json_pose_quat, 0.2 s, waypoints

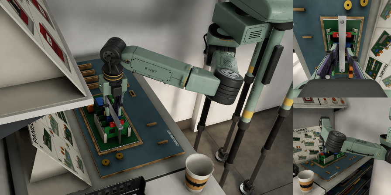R 718 85 123, 0 0 -100, 100 0 0, 25. Base. Camera 1024 915 932, -36 -68 -64, -91 41 8
{"arm": {"position": [0.718, 0.085, 0.123], "rotation": [0.000, 0.708, 0.706, 0.000], "gripper": 0.025}, "base": [0.000, 0.000, 0.000]}

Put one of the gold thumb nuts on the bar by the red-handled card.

{"arm": {"position": [0.718, 0.086, 0.132], "rotation": [0.001, 0.708, 0.706, 0.000]}}
